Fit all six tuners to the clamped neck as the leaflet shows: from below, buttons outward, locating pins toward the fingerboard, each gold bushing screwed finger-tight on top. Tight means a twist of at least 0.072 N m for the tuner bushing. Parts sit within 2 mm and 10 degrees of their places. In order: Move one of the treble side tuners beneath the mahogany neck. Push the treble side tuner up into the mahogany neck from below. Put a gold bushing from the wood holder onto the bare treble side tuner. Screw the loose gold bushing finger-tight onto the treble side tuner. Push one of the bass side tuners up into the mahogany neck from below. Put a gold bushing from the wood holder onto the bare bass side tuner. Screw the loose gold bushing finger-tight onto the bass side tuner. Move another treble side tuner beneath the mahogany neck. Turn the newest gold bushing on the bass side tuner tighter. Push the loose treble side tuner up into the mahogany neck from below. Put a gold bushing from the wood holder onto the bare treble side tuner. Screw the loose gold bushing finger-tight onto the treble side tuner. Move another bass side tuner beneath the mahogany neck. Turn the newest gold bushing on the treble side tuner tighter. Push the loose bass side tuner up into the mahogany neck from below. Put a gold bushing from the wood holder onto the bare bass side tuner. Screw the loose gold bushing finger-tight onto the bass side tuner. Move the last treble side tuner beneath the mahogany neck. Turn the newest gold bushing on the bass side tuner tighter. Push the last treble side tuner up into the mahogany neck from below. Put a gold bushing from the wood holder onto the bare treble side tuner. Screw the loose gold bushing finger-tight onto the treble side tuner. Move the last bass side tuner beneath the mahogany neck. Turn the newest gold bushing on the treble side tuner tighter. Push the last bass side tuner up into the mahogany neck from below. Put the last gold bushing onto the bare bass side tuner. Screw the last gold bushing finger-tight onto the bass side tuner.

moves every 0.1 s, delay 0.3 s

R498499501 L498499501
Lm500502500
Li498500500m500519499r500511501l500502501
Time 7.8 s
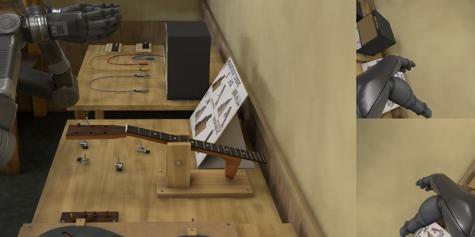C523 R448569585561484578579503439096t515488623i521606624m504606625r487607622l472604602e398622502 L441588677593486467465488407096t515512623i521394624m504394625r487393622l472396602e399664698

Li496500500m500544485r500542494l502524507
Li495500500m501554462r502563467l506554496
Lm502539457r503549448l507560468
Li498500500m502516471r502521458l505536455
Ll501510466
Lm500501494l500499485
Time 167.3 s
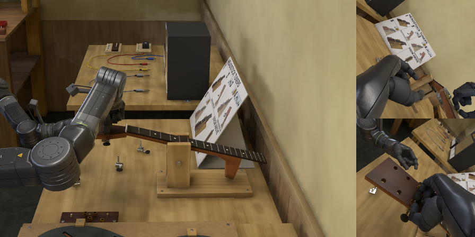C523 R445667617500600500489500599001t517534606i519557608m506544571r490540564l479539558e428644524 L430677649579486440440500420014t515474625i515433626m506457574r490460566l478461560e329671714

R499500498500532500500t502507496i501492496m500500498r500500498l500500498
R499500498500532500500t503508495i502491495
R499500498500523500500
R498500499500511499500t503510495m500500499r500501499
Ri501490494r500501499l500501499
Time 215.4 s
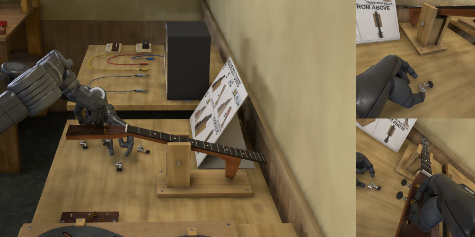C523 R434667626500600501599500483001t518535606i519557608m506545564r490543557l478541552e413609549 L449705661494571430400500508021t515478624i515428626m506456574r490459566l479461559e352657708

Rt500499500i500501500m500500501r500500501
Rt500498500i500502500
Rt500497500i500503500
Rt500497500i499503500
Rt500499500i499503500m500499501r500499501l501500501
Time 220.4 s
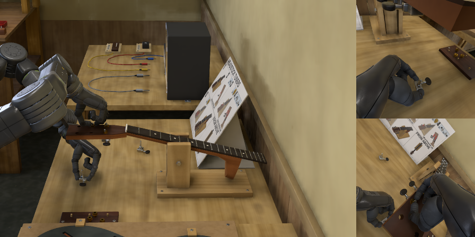C523 R434667626499600500599501517001t518535606i519557608m507544567r490541559l478540554e416612543 L424709623492572431401500512011t515472624i515437626m506455563r490458556l478458551e353639706

R500500499t501506497i500494497m500500499
R500500499500501500500t501500500i499500500m500500501l500499501
Rt501499500i500501500
Rt500498500i500502500
Rt500497501i500503500
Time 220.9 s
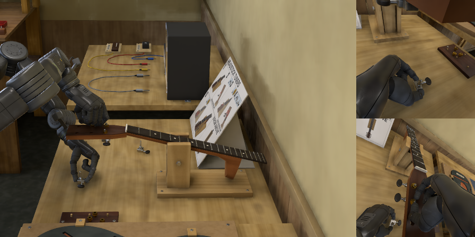C523 R433667626500600500596500471001t518534606i519557608m507544565r490542558l478541553e411609555 L424709623492572431401500512011t515472624i515437626m506455563r490458556l478458551e353639706

Rt500496501i500503500
Rt500498500i500503500m500500501r500500501
Rt500500499i499503500m500500504r500500502l501499502
Rm500500506l501499504
Rm500500505r500500502l501499504 L499499498
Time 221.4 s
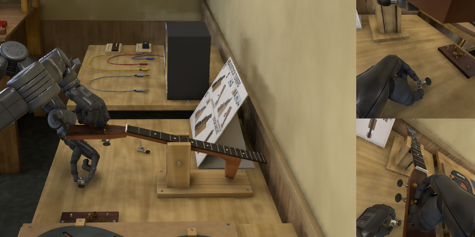C523 R434667626500600500596500471007t518530607i519560608m507544566r490542558l478540554e411609555 L424709623492572431401500512011t515472624i515437626m506455563r490458556l478458551e353639706

Ri499500500m500500504r500500502l500500503
Rl500500502
Rr499500502
hold
Rr500500502
R500499499500495500500 L499499498
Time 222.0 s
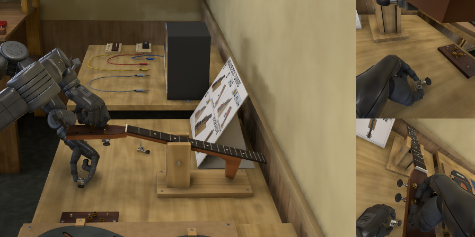C523 R434667626500600500596500471007t518531606i518563608m507544574r490542562l478539559e411609555 L424709623492572431401500512011t515472624i515437626m506455563r490458556l478458551e353638706

R500499499500475500500r500499501e506498478 L499500498
R501499499500454500500r500499501 L499502498499500501500
R501498498500442500500 L500505498499499501500
R501500500501440500500r500499501e521521448 L501507499499499502500
R501500501501440500500 L501506500499499501500
R500499501501440500500 L500504500499499501500
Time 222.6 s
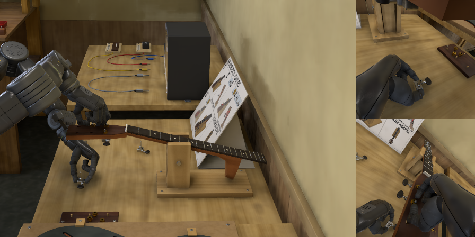C523 R434667626500600499599500510007t518531606i518561608m507544574r490541565l478539559e413609547 L424710623492571430401500512011t515472624i515437626m506455563r490458556l478458551e353639706

R500498500500444500500r500500501e516535474
R500498500501447500500
R500499500501448500500 Lt500496499i500504499
R499500500501448501500 Lt500501500i500499500
R499499500500446501500
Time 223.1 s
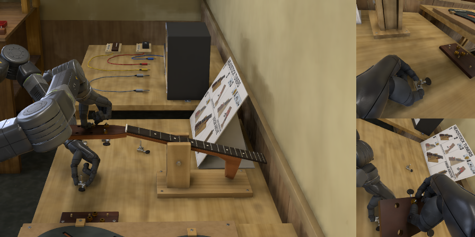C523 R434667627501600499548501588007t518531606i518562608m507544574r490540566l478539559e423622528 L425712623492570429401498510011t515472624i515437626m506455563r490458556l478458551e354641706

R499499501500443500500 Lt500501500i500498500
R498499501500440500500 L499499499t500502500i499497500
R498500501500438500500 Lt500503500i499496500
R497499500500438500500t500504501i501495500e487500565 Lt500505500i500491500m500500503r500502503l500500502
R497500499500439500500e478488569 Lt500503500i500491500m500501506r500502506l501502505
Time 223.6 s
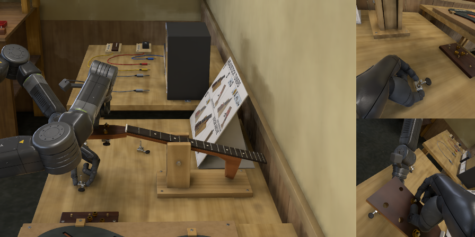C523 R434667628500600499461501592007t518531606i518562608m507544574r490540566l478539559e428639533 L425712623492570429401498510014t515475624i515436625m506455563r490458556l478458551e354641706

R496498499500447500500t500504500i501495500e472480562 L499498499t500501500i500492500m500502508r500502506l500501503
R497498498500468499500i500500499 L499496501i500495500m500501507r500500502l501502505
Rt500502497i501496497r500500499 L500492502i500500501m500500505r500500502
R500500497499498499500t499502498m500500498r500500498l501500499 L501487504i500503500r500500502
R500499498i500496499m500500497r500500497l501500498 L501481507499499500500l500500502
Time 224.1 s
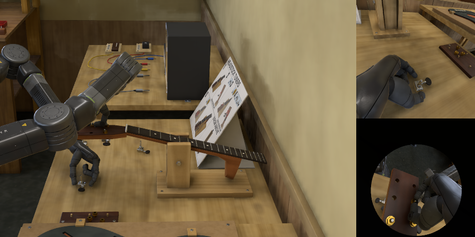C523 R433667628499600501402499521002t519534607i519558608m507544574r490540566l478539559e421638562 L424712623492570429401498510022t515479624i515426625m506457570r490460562l478460555e354641706

Rt500503499i500495499m500500497r500500497e497495504 L500478511498498500500r500500502
R500499499500507499500t500504498i500494498m500500497r500500497l500500498 L500476513496495500500t500496500i500505500r500500502
R501499499500524499500t500506497i501494497m500500497r500500497l500500498 L500476515492491500500t500495500
R501500498500539499500t500507497i501493496m500500497l500500498e519499450 L500477516487485500500t500499500i500501500
R502500498500548500500m500500497r500501498l500501498 L499479517482480499500t500494499i500506499l500500499
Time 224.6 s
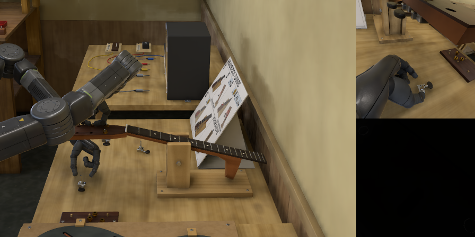C523 R433667628500600500401500516001t518534606i518557608m507544571r490540563l479539557e418636566 L425705627493569428400498508021t515478624i515428625m506456574r490460565l479461559e349641709

R501499497501547500500t501508497i502492496 L498480517479476497500t500499500i500502500l501500500
R501499498501543500500t501508496i502491495r500501499l500501499e507493454 L497480518477474495500t501493498i501508498m500500499r500500499l500500499e477496505
R501500497501539500500t501509496i502490495 L496480517477473493500t500502500i500499500m500500501r500500501l500500501e479506507
R500500498501537500500i501489494 L496481516478473491500m500500501e478523510
R500500497501536500500t501510495 L497482516479473489500i499496501r500500501e482535509
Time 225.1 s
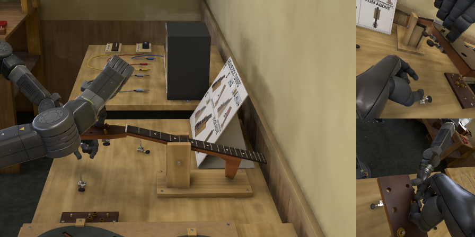C523 R434667628501600500436501577001t518535606i519557608m507544567r490541560l478540554e426634541 L426692636523544413403499474011t515471624i516435625m506456574r490460566l479461559e335638713

R501500498501536500500 L498481516480473487500e490537506
R501500497500536500500t502511494i503488493r500501499l501500499 L498481515482474486500
R501500497500536500500e487469487 L498483512484477486500
R500500497500535500500t503513494i503487492m500500499r500501499 L499485508487481487500
R500500497501535500500 L500489505491486490500
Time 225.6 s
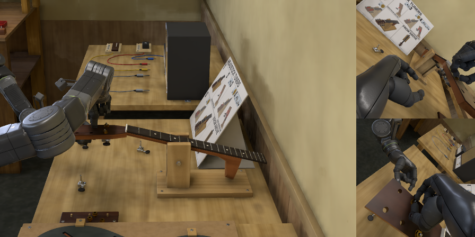C523 R434667628500600500485500599001t517534606i518557608m507544566r490541560l478540554e425627530 L426683644562510422422500438014t515474624i515433625m507456575r490460566l479461560e328649716

R500500497501536500500t503514493i503486491m500500499r500500499l500501499 L500492503495491493500
R499500497500536500500t503515492i503485491m500501499e476461512
R498500498500536500500t503516491i503485490r499500499
R498500498499536499500
R498500498500536499500t505517490i503484489m500500499r500501499l500500499e482480524
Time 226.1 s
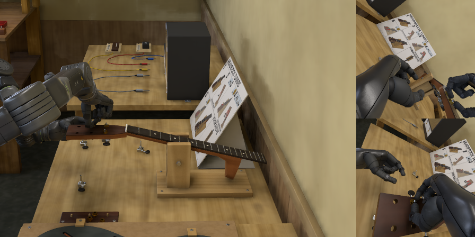C523 R435667627500600501543500590001t516534607i519557608m507544565r490542558l479541553e417612526 L426677649579487440440500420014t515474624i515433625m507456575r490460566l479461560e335656715

R498500499499535500500e493494523
R497500499500535500500
R497500500500535500500
R497500500500530499500e492497528
R497500501499518500500t507517490m500500499r500500499
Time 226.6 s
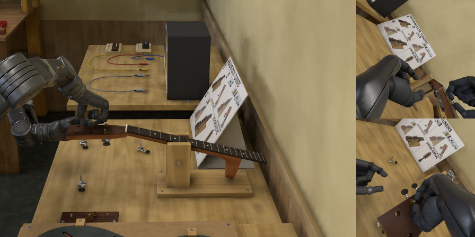C523 R435667626500600500589500546001t514534606i519556607m507545564r490543557l478541551e408599537 L426677649579486441440500420014t515474624i515433625m507456575r490460566l479461560e335656715

hold
hold
hold
hold
hold
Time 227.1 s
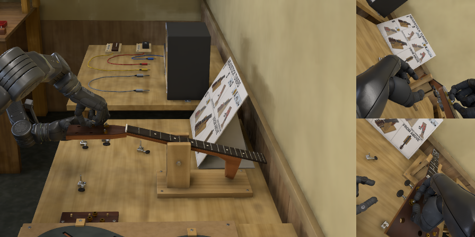C523 R435667626500600500598500519000t514535606i519555607m507545563r490543556l478541551e405598544 L426677649579486441440500420014t515474624i515433625m507456575r490460566l479461560e335656715

Rt509517490i503486491 L499499501
hold
hold
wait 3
Rt504511494i501492495
Rt501502499i500498499
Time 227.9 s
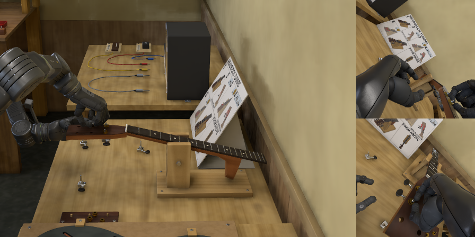C523 R435667625500600500598500519000t516535606i519554607m507545563r490543556l478541551e405598544 L426677649579486441440500420014t515474624i515433625m507456575r490460566l479461560e335656715

Rt500499500i500501500
Rt500498500i500502500
Rt501497500i500502499
R498499501500500500500t502497501i500502500
Rt502493500i499509500m500499503r500499502l500499502
Rt501491499i498510500m500499507r500497504l501497503
Rt501495499i499508500m500498507r500498506l500498505
Rt501501500i499507502m499500506r500499504
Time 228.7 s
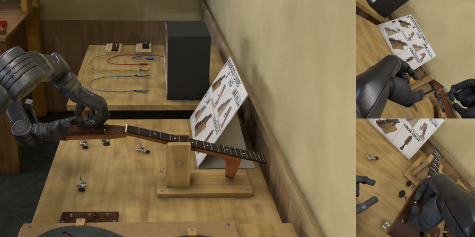C523 R434667627500600500598500519005t516531607i519558607m507545563r490543556l478541551e405598544 L426677650579486441440500420014t515474624i515433625m507456575r490460566l479461560e335656715

Ri499507502m499500504l500500502
Rt500502500m500501503r500500502l501500502
Ri499507502
Ri498507503m500500501r500500502l501500502
R501499498i498508503r500500502
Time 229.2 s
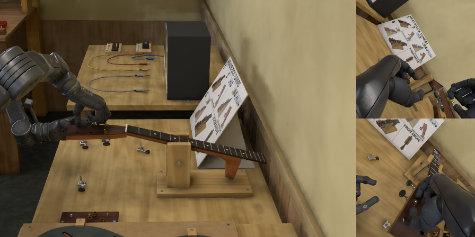C523 R434667627500600500598500519012t517526607i518564606m506543572r490540562l478539557e405598544 L426677649579486441440500420014t515474624i515433625m507456575r490460566l479461560e335656715

R502495498l500500501
R502489497
R502483497
R499479499i500499499
R498481499i501496499
R498487499i501495499
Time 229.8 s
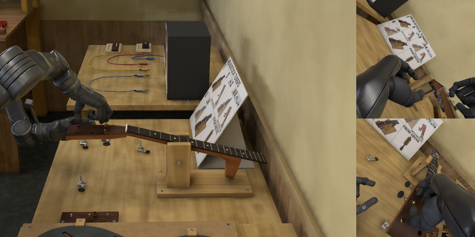C523 R434665626500600500598500519016t517527607i516572609m506543574r490540566l479539559e405598544 L426677649579486441440500420014t515474624i515433625m507456575r490460566l479461560e335656715

R499493499
R500497499
hold
hold
hold
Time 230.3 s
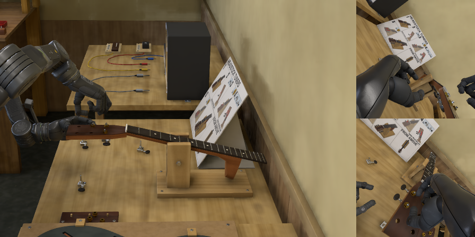C523 R434658627500600500598500519014t517527606i517567608m506543574r490540566l479539559e404596543 L426677649579486441440500420014t515474624i515433625m507456575r490460566l479461560e335656715

hold
hold
R499500499
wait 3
Ri500501501
Rt501496506i499506508
Rt501483516i497520516
Rt501472517i498531514
Rt498469509i500526506
Rt498478501
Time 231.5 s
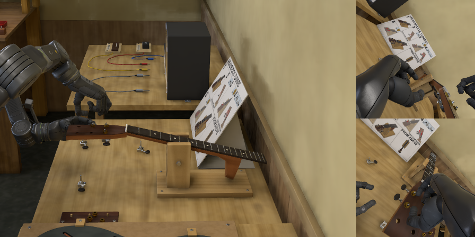C523 R434659627500600500598500519019t518524611i516572615m506543574r490540566l479539559e404596543 L426677649579486441440500420014t515474624i515433625m507456575r490460566l479461560e335656715

Rt497489498i500506498
hold
hold
R501497495503501500500t500505501i500496501
R503495490507502501500t500510502i500490501
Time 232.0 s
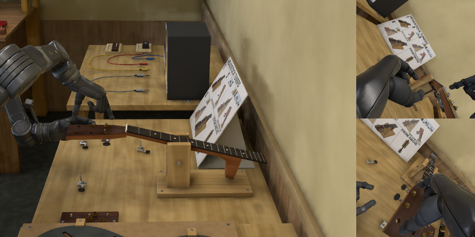C523 R434659627500600500598500519070t516488623i515603625m506543574r490540566l479539559e404596543 L426677649579486441440500420014t515474624i515433625m507456575r490460566l479461560e335656715

R504492480512504502500t500512501i500489500
R502492471516506502500t500512500e502498455
R495495462520508502500t500510499i500492499e498498443
R487501458522509502500t500511500i500488500
R478513460520509502500t500512500i500488500
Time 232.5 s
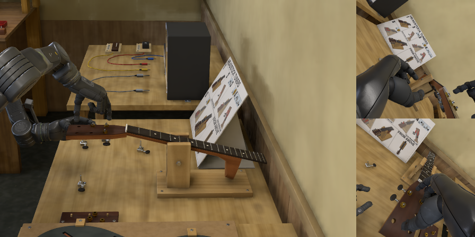C523 R435657623498599511599500516052t515500625i515591626m506543574r490540566l479539559e405596537 L426677649579486441440500420014t515474624i515433625m507456575r490460566l479461560e335656715

R473525466517508501500t500512500i500488500
R473537478513507501500t500510500i500495500
R477545489510506500500t500502500i500495500e510511500
R484552502507505500500t500502500e519514521
R490554511505505500500t500500499i500498500e527521535
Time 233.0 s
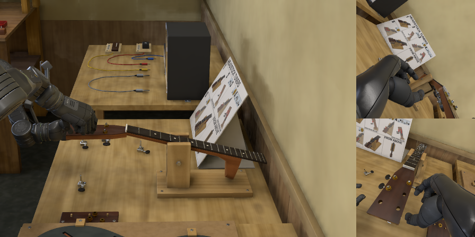C523 R426664605501590544600499501025t515519624i515574625m506543574r490540566l479539559e404599509 L426677649579486441440500420014t515474624i515433625m507456575r490460566l479461560e335656715

R496555519504504501500t500506499i500494499m500500499r500500499e538540538
R500552521503504500500t500501500i500499500m500500501r500500501e541556535
R503547521502503500500t500505500i500495499m500501500r499500500e537565529
R503540520502503499500t500499501i500502501m500501501r500500501e529563523
R503529515i500502500e519549513
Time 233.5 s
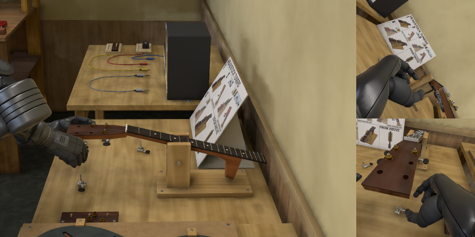C523 R422690611503586551600500493018t515523624i515569625m506543573r490540565l479539559e418614523 L426677649579486441440500420014t515474624i515433625m507456575r490460566l479461560e335656715

R502519509m500500501e510532509
R501508504e504513504
R499503501501500500500e501504502
hold
hold
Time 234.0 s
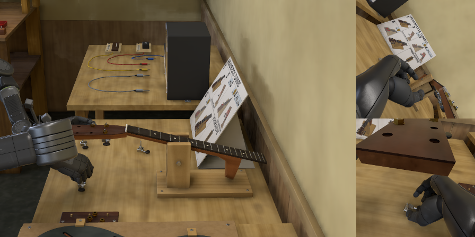C523 R424703618505585552600500490020t515522625i515571625m506544574r490540566l479539559e426633530 L426677649579486441440500420014t515474624i515433625m507456575r490460566l479461560e335656715

R500499498
R500500499
R500502500e502507499
R500506502e503515502
R500510503e504520502
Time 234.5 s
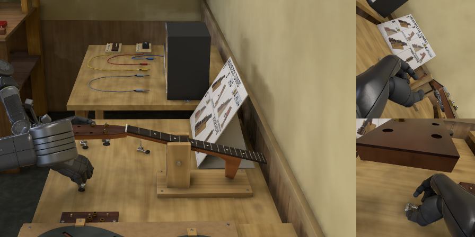C523 R424704618505585553600500490020t515522625i515571625m506544575r490540566l479539559e427634530 L426677649579486441440500420014t515474624i515433625m507456575r490460566l479461560e335656715

R500512504e503519505
R499513504
R499512503
R500509502500501500500e502513503
R500505501t500507500i500496501e502512500
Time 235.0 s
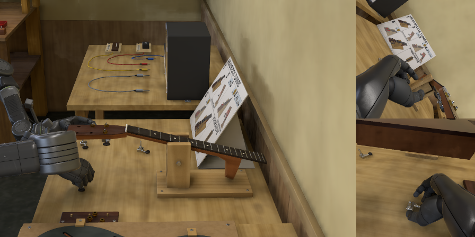C523 R424709620505585553600500491020t515522625i515571625m506544575r490540566l479539559e428642531 L426677649579486441440500420014t515474624i515433625m507456575r490460566l479461560e335656715

hold
Rt500506500i500495500
Rt499506499i500493499
Rt499505500i500493500
Rt499503499i500497499
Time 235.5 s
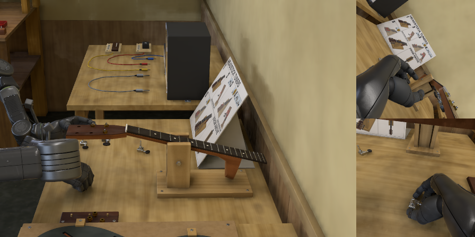C523 R424712621506585553599500490013t516527625i515568626m506544575r490540566l479539559e429646532 L426677649579486441440500420014t515474624i515433625m507456575r490460566l479461560e335656715

Rt500509497i501492497m500500498r500500498l500501499
Rt501514495i502488495m500500497r500500497l501500497
Rt500511497i501491497m500500497l501500497
Rt500506499i501495499m500500497r500500497l501500497
Rm500500497r500500497
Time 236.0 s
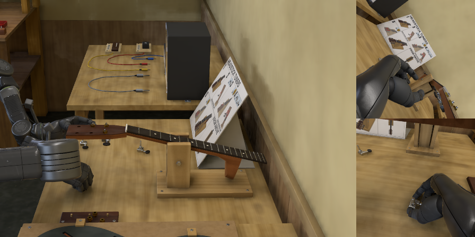C523 R424712621505585553599500490010t516529624i515564625m506544574r490540565l479539558e429646532 L426677649579486441440500420014t515474624i515433625m507456575r490460566l479461560e335656715

Ri501494499m500500497l500501498
Rm500500497r500500497
hold
Rm500500497r499501498l500501499
hold
R500498499
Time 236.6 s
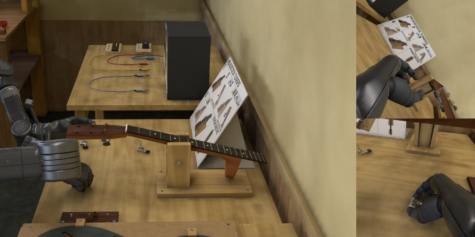C523 R424712621506585553599500490010t516529624i515565625m507544567r490541559l479540554e429646532 L426677649579486441440500420014t515474624i515433625m507456575r490460566l479461560e335656715

R500495498
R502488495500501500500 L500500495
R506478489500503500500 L500501489500498500500
R512468481500506500500e497480479 L500503478500496500500
R518460473500509500500e494473473 L499506466500494500500
R523453467501512500500e491470466 L498508453500492499500
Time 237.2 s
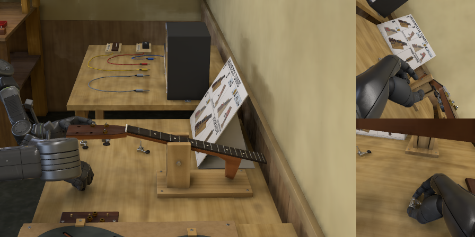C523 R425708620506585552599500488010t516529625i515565625m507544565r490541559l479541553e428644530 L426677648580486441441500420014t515474624i515433625m507456575r490460566l479461560e337657714

R526449464501514500500e488471463 L497510443499490498500e567541456
R526450464500513500500e487475465 L499508438498490496500e560559446
R524456468499512500500t500508498i501492498r500501499l500500499e487479470 L504505436497491494500e546569439
R518464475499510500500t500509497i501491497m500501499e489484478 L510500441496493494500e531564439
R512474483500507500500t500506498i500494498r500501499e492489486 L513497448497495494500e519552444
